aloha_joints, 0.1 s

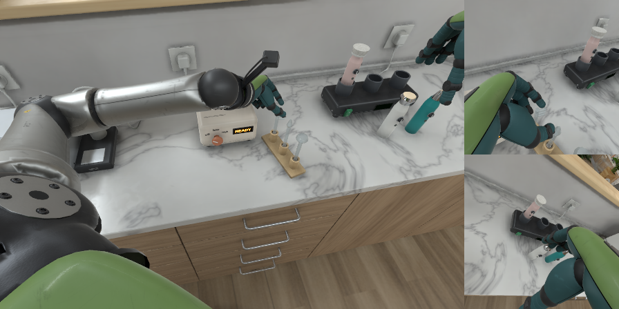R joints 84 16 -56 85 60 -91 31, 615 0 1195, 0 0 -100, 89 46 0, 96, tips 15 -12 123, 21 106 124, 4 106 125, -13 107 122, -28 104 102. L joints 37 64 -43 124 30 -61 109, 561 245 1032, 42 -54 -73, -80 -61 0, 15, tips 15 -26 125, 15 -68 125, 7 -44 74, -10 -40 66, -21 -39 60. Camera 109 46 1445, 49 38 -78, 62 -79 0
[0.652, 1.110, -0.750, 2.163, 0.532, -1.072, 1.911, 0.16, 0.015, -0.026, 0.125, 0.015, -0.068, 0.125, 0.007, -0.044, 0.074, -0.010, -0.040, 0.066, -0.021, -0.039, 0.060, 1.474, 0.285, -0.972, 1.485, 1.039, -1.583, 0.532, 1.00, 0.015, -0.012, 0.123, 0.021, 0.106, 0.124, 0.004, 0.106, 0.125, -0.013, 0.107, 0.122, -0.028, 0.104, 0.102]

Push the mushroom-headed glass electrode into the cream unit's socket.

[0.609, 1.032, -0.752, 2.271, 0.345, -1.286, 2.106, 0.16, 0.015, -0.026, 0.125, 0.015, -0.069, 0.125, 0.007, -0.044, 0.074, -0.010, -0.040, 0.066, -0.021, -0.039, 0.059, 1.474, 0.285, -0.972, 1.485, 1.039, -1.583, 0.533, 1.00, 0.015, -0.012, 0.123, 0.021, 0.106, 0.124, 0.004, 0.106, 0.125, -0.013, 0.107, 0.122, -0.028, 0.104, 0.102]
